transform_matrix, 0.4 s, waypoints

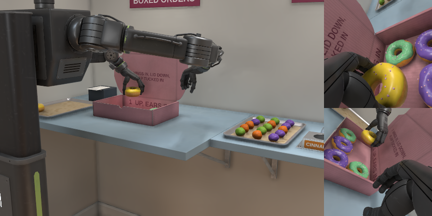R 566 -252 1004, 6 16 -98, 31 93 17, 34, tips 13 16 104, 18 63 106, 3 63 105, -11 63 102, -23 65 92. L 575 50 956, 0 0 -100, -60 80 0, 64, tips 13 1 105, 18 -76 105, 4 -76 105, -11 -72 102, -23 -73 91. Base. Camera -760 -1003 1262, 81 54 -22, 55 -83 0
right matrix: -0.949 0.311 0.058 0.566 0.316 0.934 0.164 -0.252 -0.003 0.174 -0.985 1.004; gripper: 0.034; thumb: 0.013 0.016 0.104; index: 0.018 0.063 0.106; middle: 0.003 0.063 0.105; ring: -0.011 0.063 0.102; little: -0.023 0.065 0.092
left matrix: -0.802 -0.597 -0.005 0.575 -0.597 0.802 0.002 0.050 0.003 0.005 -1.000 0.956; gripper: 0.064; thumb: 0.013 0.001 0.105; index: 0.018 -0.076 0.105; middle: 0.004 -0.076 0.105; ring: -0.011 -0.072 0.102; little: -0.023 -0.073 0.091
base: 0.000 0.000 0.000

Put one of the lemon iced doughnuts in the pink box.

right matrix: -0.949 0.311 0.058 0.566 0.316 0.934 0.165 -0.253 -0.003 0.175 -0.985 1.004; thumb: 0.013 0.015 0.104; index: 0.017 0.063 0.106; ring: -0.010 0.063 0.102
left matrix: -0.810 -0.587 0.002 0.588 -0.587 0.810 0.002 0.019 -0.003 0.000 -1.000 0.954; gripper: 0.049; thumb: 0.013 -0.005 0.105; index: 0.018 -0.074 0.105; middle: 0.004 -0.075 0.105; ring: -0.011 -0.070 0.102; little: -0.023 -0.072 0.091
